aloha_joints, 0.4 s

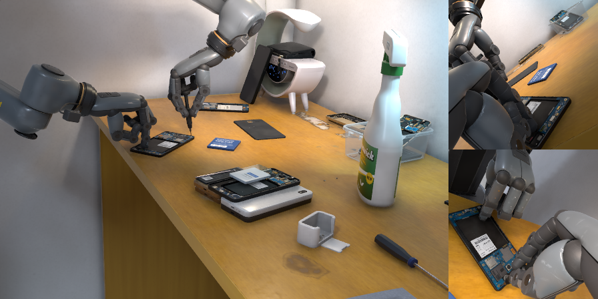R joints 57 26 -58 43 100 -89 -115, 573 -157 63, 0 0 -100, -71 71 0, 0, tips 19 39 122, 24 55 124, 6 55 124, -14 43 56. L joints 10 1 -66 65 -66 -46 97, 465 -154 16, 46 -13 -88, -85 23 -48, 0, tips 24 -44 81, 23 -39 120, 6 -44 75, -13 -40 67. Torso joints 722. Base. Camera -174 -1048 377, 65 68 -32, 73 -68 4
[0.182, 0.019, -1.150, 1.139, -1.158, -0.794, 1.700, 0.00, 0.024, -0.044, 0.081, 0.023, -0.039, 0.120, 0.006, -0.044, 0.075, -0.013, -0.040, 0.067, 0.998, 0.451, -1.011, 0.751, 1.743, -1.557, -2.014, 0.00, 0.019, 0.039, 0.122, 0.024, 0.055, 0.124, 0.006, 0.055, 0.124, -0.014, 0.043, 0.056, 0.722, 0.000, 0.000, 0.000]

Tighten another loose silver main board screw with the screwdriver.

[0.187, 0.014, -1.152, 1.116, -1.158, -0.792, 1.707, 0.00, 0.023, -0.044, 0.080, 0.023, -0.036, 0.118, 0.006, -0.044, 0.076, -0.013, -0.040, 0.067, 0.907, 0.595, -0.992, 0.976, 1.795, -1.345, -1.682, 0.00, 0.019, 0.055, 0.116, 0.023, 0.048, 0.121, 0.006, 0.044, 0.118, -0.014, 0.043, 0.056, 0.721, 0.000, 0.000, 0.000]
